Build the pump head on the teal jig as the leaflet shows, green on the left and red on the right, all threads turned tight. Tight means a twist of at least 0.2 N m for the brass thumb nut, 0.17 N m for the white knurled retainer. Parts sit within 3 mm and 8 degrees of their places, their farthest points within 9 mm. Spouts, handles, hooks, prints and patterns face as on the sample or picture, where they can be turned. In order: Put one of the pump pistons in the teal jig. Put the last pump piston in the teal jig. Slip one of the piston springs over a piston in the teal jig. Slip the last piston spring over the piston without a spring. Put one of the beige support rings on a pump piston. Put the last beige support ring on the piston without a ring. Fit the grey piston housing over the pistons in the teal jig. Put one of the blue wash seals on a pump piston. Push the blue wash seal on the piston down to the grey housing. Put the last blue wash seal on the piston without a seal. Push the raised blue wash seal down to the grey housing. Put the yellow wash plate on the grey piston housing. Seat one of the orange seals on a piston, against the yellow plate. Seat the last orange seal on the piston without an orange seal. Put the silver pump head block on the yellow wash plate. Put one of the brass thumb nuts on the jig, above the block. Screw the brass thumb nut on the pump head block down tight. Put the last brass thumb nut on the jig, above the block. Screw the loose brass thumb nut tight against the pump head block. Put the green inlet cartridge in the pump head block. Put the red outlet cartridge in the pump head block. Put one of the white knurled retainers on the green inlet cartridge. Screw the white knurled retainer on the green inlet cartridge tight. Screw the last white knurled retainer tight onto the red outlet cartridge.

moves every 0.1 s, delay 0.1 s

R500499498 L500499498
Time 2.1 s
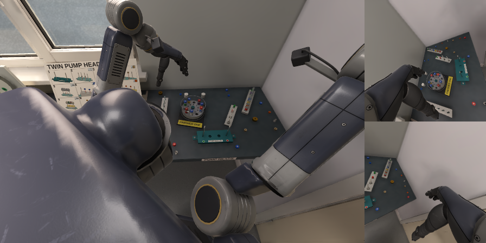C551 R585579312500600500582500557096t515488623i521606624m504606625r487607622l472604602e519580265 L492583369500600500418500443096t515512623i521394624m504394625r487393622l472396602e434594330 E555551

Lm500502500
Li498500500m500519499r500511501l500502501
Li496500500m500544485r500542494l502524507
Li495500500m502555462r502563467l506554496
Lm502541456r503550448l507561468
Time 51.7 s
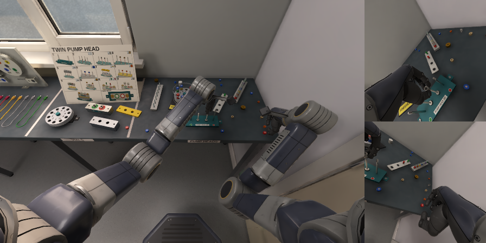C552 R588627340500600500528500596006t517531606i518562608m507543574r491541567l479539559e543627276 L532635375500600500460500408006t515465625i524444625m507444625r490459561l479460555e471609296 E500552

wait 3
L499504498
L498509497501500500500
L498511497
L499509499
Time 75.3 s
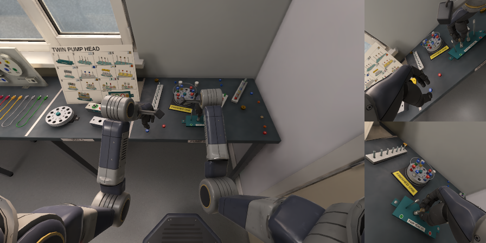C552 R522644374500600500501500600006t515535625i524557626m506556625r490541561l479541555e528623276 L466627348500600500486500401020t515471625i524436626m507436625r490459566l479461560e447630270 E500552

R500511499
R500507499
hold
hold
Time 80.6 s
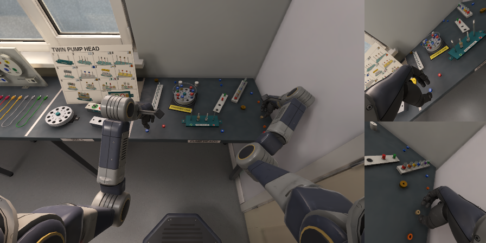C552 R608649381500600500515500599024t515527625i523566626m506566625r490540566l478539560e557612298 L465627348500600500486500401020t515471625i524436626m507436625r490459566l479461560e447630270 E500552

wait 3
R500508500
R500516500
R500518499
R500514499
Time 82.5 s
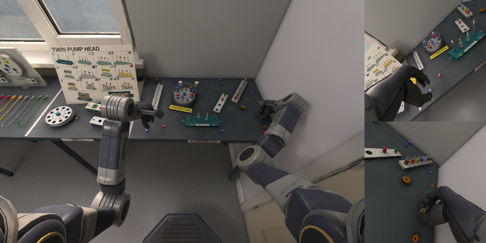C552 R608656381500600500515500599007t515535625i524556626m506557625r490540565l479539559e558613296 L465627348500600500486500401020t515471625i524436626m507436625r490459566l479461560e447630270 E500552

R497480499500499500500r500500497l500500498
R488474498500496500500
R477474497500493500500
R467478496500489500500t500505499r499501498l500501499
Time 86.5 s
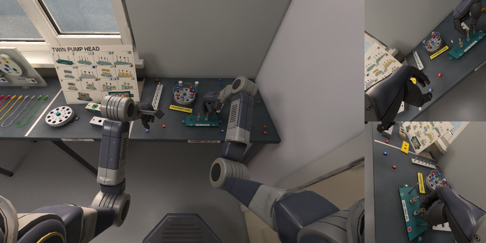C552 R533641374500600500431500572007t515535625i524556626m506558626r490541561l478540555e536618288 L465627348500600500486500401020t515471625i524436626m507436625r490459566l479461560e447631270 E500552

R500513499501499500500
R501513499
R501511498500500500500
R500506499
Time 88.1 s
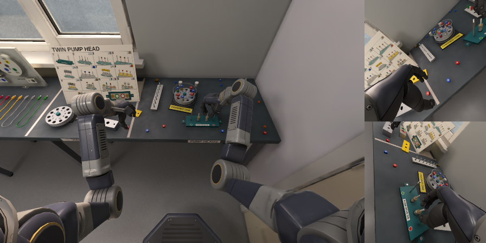C552 R534638373500600500432500573022t515528625i524565626m506565626r490541562l478540557e536617289 L436634358500600500481500402055t515488625i524418626m507418625r490459566l479461560e440628274 E500552

R515472488500510500500r500500502 L453509514500502500500
R517481486500512500500r500500502 L453509514501502500500
R520490485500513500500t500501500r500500502l501499501 L455510514501502501500
R522497483499514500500 L460510512501502501500
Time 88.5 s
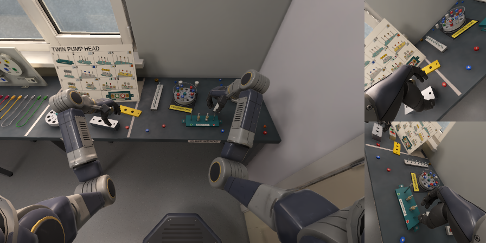C552 R539628369500600501442499581022t515528625i523565626m506565626r490541564l478540558e535617289 L418637364501600499478499402056t515488625i524418626m507418625r490459566l479461560e435625279 E500552

R524499481499516500500r500499501 L467510509500502500500
R526499480500517500500l500499501 L480511505500501500500
R527499479500518500500 L491511502
R527499479500518500500 L499507500
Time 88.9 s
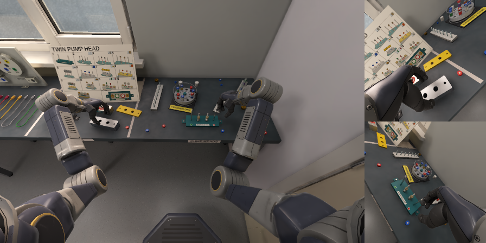C552 R551627360500600501466499594021t515529625i523565626m506565626r490540566l478539559e537623281 L403643369500600499476499403056t515488625i524418626m507418625r490459566l479461560e429621283 E500552

R527499479500518500500 L501502499
R528499479499519500500
R527498480499518500500
R524499481500516499500
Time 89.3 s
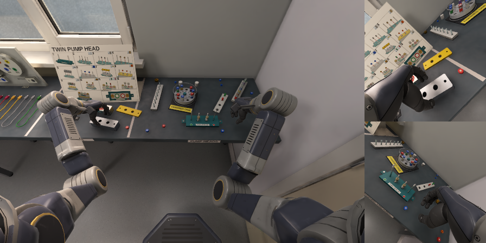C552 R561627353500600500490500600021t515529625i523565626m506565626r490540566l478539560e538626277 L402645369500600500476500403056t515488625i524418626m507418625r490459566l479461560e429621283 E500552

R521499484500514499500
R515499488499510500500
R510500492499507500500
R505500496e497499499
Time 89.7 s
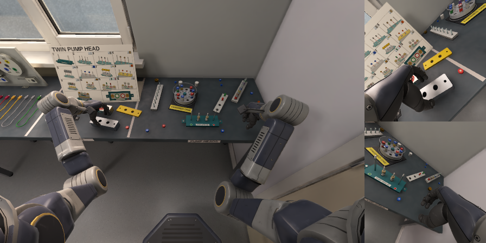C552 R570627346500600500512500599021t515529625i523565626m506565626r490540566l478539560e539628273 L402644369500600500476500403056t515488625i524418626m507418625r490459566l479461560e429621283 E500552

R502499498
hold
hold
hold
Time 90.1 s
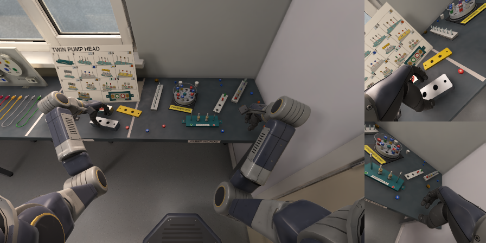C552 R571627345500600500514500599021t515529625i523565626m506565626r490540566l478539560e539628273 L403645369500600499476499403056t515488625i524418626m507418625r490459566l479461560e429622283 E500552

hold
hold
L501498499
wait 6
L499508499
L498516499501501500500
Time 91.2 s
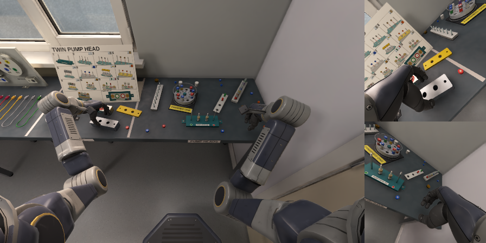C552 R571627345500600500514500599021t515529625i523565626m506565626r490540566l478539560e539628273 L403645369500600500476500403056t515488625i524418626m507418625r490459566l479461560e429622282 E500552

L498517499
L499514499
L500508499
L501502499
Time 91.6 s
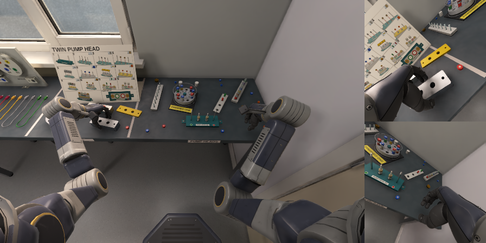C552 R571627345500600500514500599021t515529625i523565626m506565626r490540566l478539560e539628273 L402652369500600500475500403056t515488625i524418626m507418625r490459566l479461560e430623281 E500552

hold
Lt500496500i500504500m500504500
Lt500495500i500505500m500505500
Lt500495500i500505500m500505500
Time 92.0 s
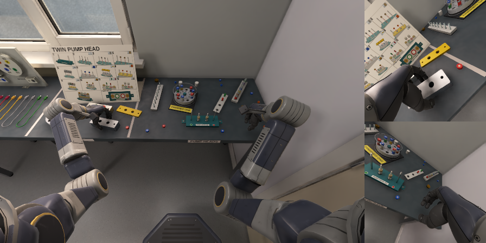C552 R571627345500600500514500599021t515529625i523565626m506565626r490540566l478539560e539628273 L402652369500600500475500403050t515486625i524421626m507421625r490459566l479461560e430623281 E500552

Lt500496500i500505500m500505500
Lt500496500i500506500m500505500
Lt500496500i500506500m500505500
Lt500499500i500501500m500501500
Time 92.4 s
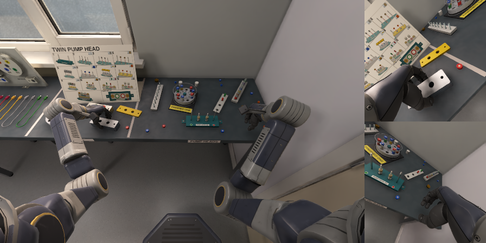C552 R571627345500600500514500599021t515529625i523565626m506565626r490540566l478539560e539628273 L402652369500600500475500403042t515483625i524426626m507426626r490459566l479461560e430623281 E500552

Lt500490498i499505499m499504499r500500498l500500499
Lt501480496i499509498m499509497r500500497l500500497
Lt502474493i498513497m499512496
L500497499r500500497l501500497
L500489499t502474493i499515497m500514496r500500497
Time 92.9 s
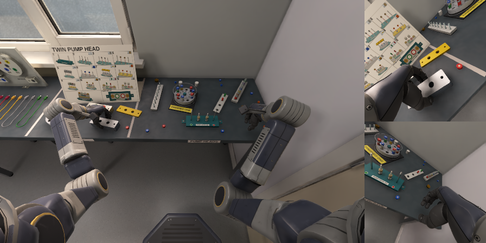C552 R571627345500600500514500599021t515529625i523565626m506565626r490540566l478539560e539628273 L402652369500600500475500403039t515480624i523427625m506427625r490460564l479460557e430623281 E500552

L501479500r500500497l501499498
L504469500r500500497l500500498
L510463500
L517464500500499500500r500500497l500500498
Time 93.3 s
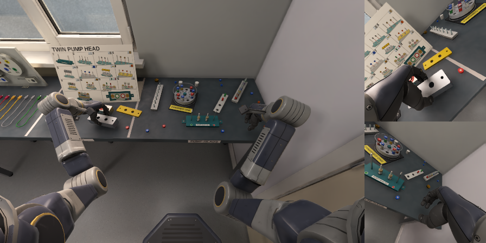C552 R571627345500600500514500599021t515529625i523565626m506565626r490540566l478539560e539628273 L404642369500600500475500403038t515481624i524427626m507427625r490460560l479460554e429621283 E500552

L524469501
L530478500500498500500
L535485501500498500500r499499498l500499498
L540491500500498500500
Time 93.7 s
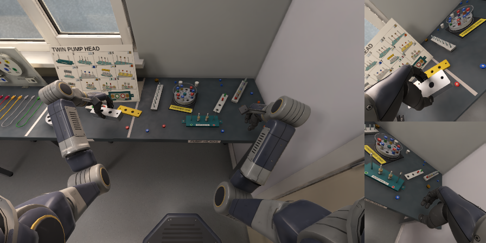C552 R571627345500600499514500599021t515529625i523565626m506565626r490540566l478539560e539628273 L414633369500600500477500403038t515481624i524427626m507427625r491460558l479460553e431621284 E500552

L545493501500498500500
L549494501500497500500r500498499l500499499
L551493501500497500500
L552493501500497500500
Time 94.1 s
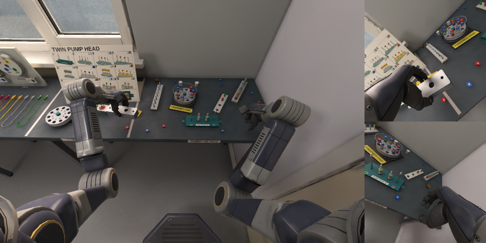C552 R571627345500600499514500599021t515529625i523565626m506565626r490540566l478539560e539628273 L436630370500600500482500402038t515481624i524427626m507427625r490458556l478458551e439623283 E500552

L552493501
L552493502500498500500
L551493502500497500500e512497506
L551493501500497500500
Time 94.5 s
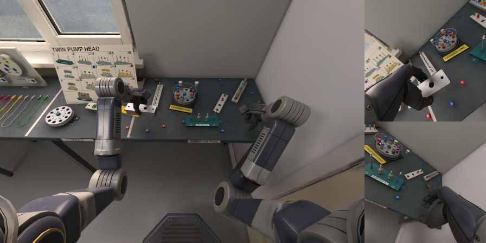C552 R571627345500600499514500599021t515529625i523565626m506565626r490540566l478539560e538628273 L459628371500600500485500401038t515481624i524427626m507427625r490457556l478458551e446623284 E500552

L551494501500497500500
L552493501500497500500
L552493501500497500500
L551493501501497500500
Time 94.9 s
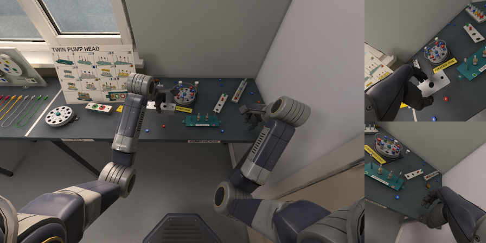C552 R571627345500600500514500599021t515529625i523565626m506565626r490540566l478539560e538628273 L479626372500600500489500401038t515481624i524427626m507427625r490457556l478458550e451621287 E500552

L551493501501498500500
L551493501500498500500
L551493501500497500500
L551493501501497500500
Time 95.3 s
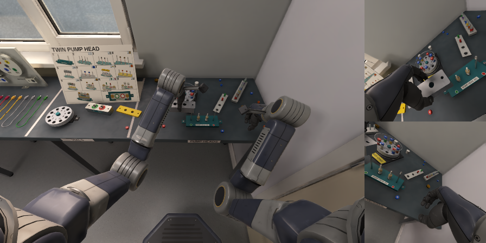C552 R571627345500600500514500599021t515529625i523565626m506565626r490540566l478539560e538628273 L504624373500600500494500400038t515481624i524427626m507427625r490457556l478458550e463615293 E500552

L550493501501497500500
L545494501500498500500
L537496501500498500500
L523501500
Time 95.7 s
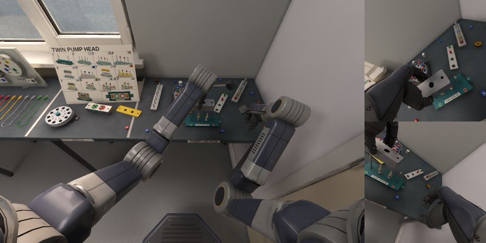C552 R570627345500600500514500599021t515529625i523565626m506565626r490540566l478539560e538628273 L524623374500600500498500400038t515481624i524427626m507427625r490457556l478458550e474606297 E500552

L510506499t503473493
L502505498
hold
L499498499
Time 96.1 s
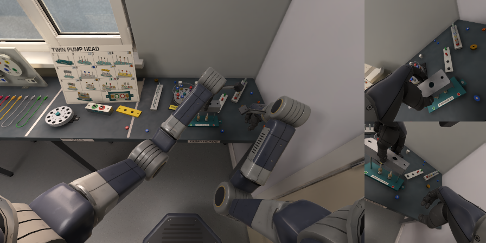C552 R571627345500600499514500599021t515529625i523565626m506565626r490540566l478539560e538628273 L527625374500600500498500400038t516481625i524427626m507427625r490457556l478458550e476606296 E500552

hold
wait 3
L498497499
L497497498
hold
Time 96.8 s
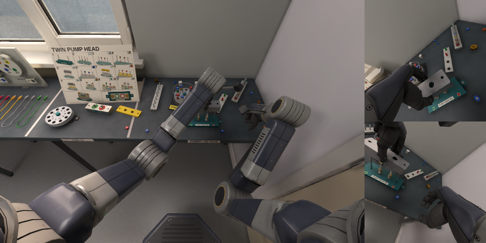C552 R571627345500600499514500599021t515529625i523565626m506565626r490540566l478539560e538628273 L527625374500600500498500400038t516481625i524427626m507427625r490457556l478458550e475606296 E500552

hold
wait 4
L500502500
L501507501
L500509500499500500500
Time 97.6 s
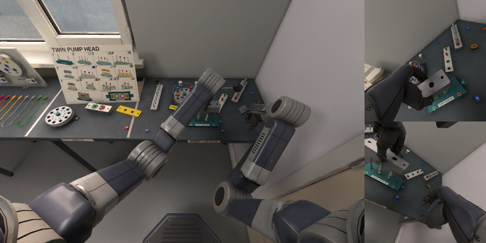C552 R571627345500600500514500599021t515529625i523565626m506565626r490540566l478539560e538628273 L527626374500600500498500400038t516481625i524427626m507427625r490457556l478458550e475606296 E500552

L499508499
L499509498
L499512498
L499515499
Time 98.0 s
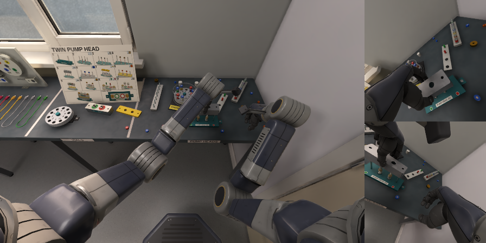C552 R571627345500600499514500599021t515529625i523565626m506565626r490540566l478539560e538628273 L527632375500600499498499400038t516481625i524427626m507427625r490457556l478458550e475608295 E500552

L498518499
L499518499
L499517498
L499517498
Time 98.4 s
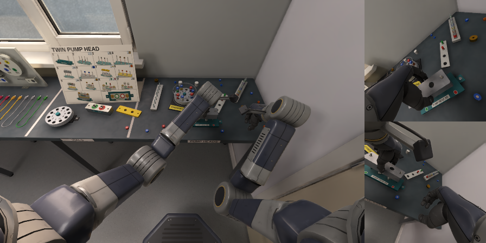C552 R571627345500600499514500599021t515529625i523565626m506565626r490540566l478539560e538628273 L527640375500600499498499400038t516481625i524427626m507427625r490457556l478458550e474610294 E500552

L499517499
L499516499
L498518497
L498519498499500501500
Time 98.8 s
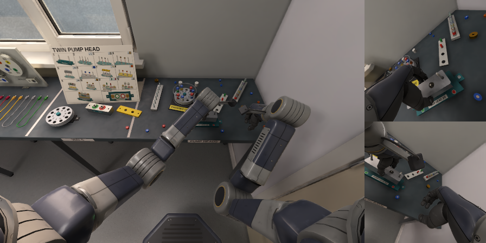C552 R571627345500600500514500599021t515529625i523565626m506565626r490540566l478539560e538628274 L528644376501600501498501400038t515481625i524428625m507428625r490457556l478458550e474611294 E500552

hold
hold
hold
hold
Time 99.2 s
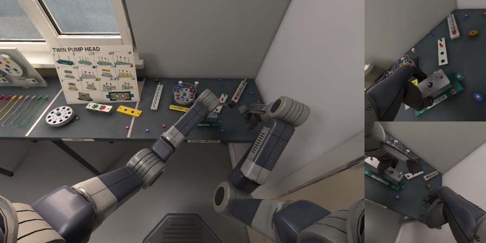C552 R571627346500600500514500599021t515529625i523565626m506565626r490540566l478539560e538628274 L528646376500600501498501400038t515482624i524429625m507429624r490457556l478458550e473612293 E500552

hold
L497510496
L497508495497500501500
L497506495
L497505494497500501500
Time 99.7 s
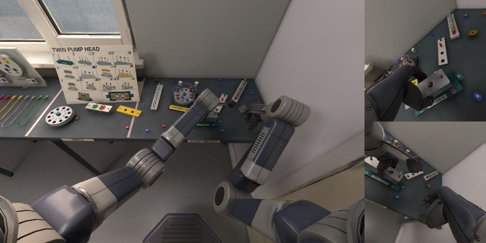C552 R571627345500600499514500599021t515529625i523565626m506565626r490540566l478539560e538628273 L527646375500600500498500400038t515482624i524428625m507429625r490457556l478458550e473612293 E500552

L497505494
Lt501473493
hold
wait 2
L497508495
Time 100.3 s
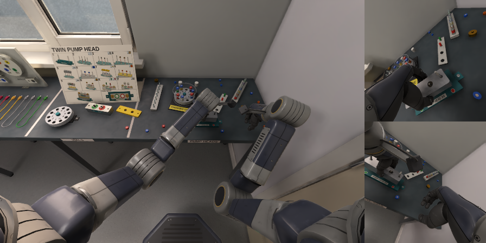C552 R571627345500600500514500599021t515529625i523565626m506565626r490540566l478539560e538628273 L527646375500600499498499400038t515481624i524427626m507427625r490457556l478458550e473612292 E500552

L497510495498499501500
L497511495
L497513494
L497515494
L496517494
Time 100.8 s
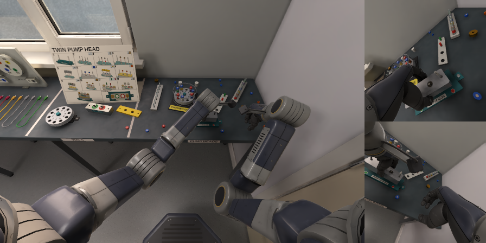C552 R571627345500600500514500599021t515529625i523565626m506565626r490540566l478539560e538628273 L527646375500600500498500400038t515480624i524427626m507427625r490457556l478458550e473612293 E500552

L499498500500500500500
hold
hold
hold
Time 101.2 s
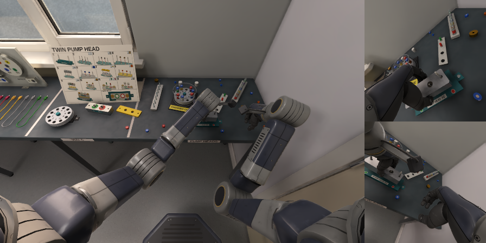C552 R570627345500600499514501599021t515529625i523565626m506565626r490540566l478539560e538627273 L527646375500600499498499400038t515481624i524428626m507427625r490457556l478458550e473612292 E500552

hold
hold
L500500499
L499504499
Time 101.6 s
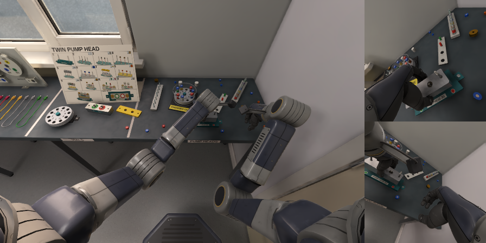C552 R571627345500600500514500599021t515529625i523565626m506565626r490540566l478539560e538628273 L527646375500600500498500400038t515481624i524428626m507427625r490457556l478458550e473612292 E500552

L499506498
L499506499
L499506499
L499505499
